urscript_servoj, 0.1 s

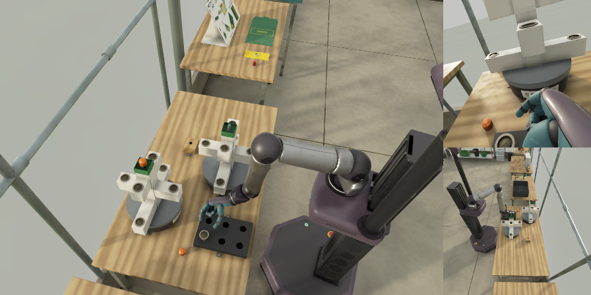R joints -28 70 -10 108 -22 -60 75, 513 267 114, 6 76 -64, 100 -8 0, 37, tips 15 11 124, 15 82 125, 6 44 74, -10 40 66, -21 39 59. Torso joints 707. Base. Camera 238 796 1359, 24 -58 -78, -91 -41 2
servoj([-0.4917, 1.2224, -0.1779, 1.8888, -0.3811, -1.0535, 1.3025])
rq_move(157)
set_thumb([0.015, 0.011, 0.124])
set_index([0.015, 0.082, 0.125])
set_middle([0.006, 0.044, 0.074])
set_ring([-0.010, 0.040, 0.066])
set_little([-0.021, 0.039, 0.059])
set_torso([0.707])
set_base([0.000, 0.000, 0.0000])

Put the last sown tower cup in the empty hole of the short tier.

servoj([-0.4774, 1.2807, -0.1810, 1.8162, -0.4685, -1.0564, 1.3124])
rq_move(156)
set_ring([-0.010, 0.041, 0.065])
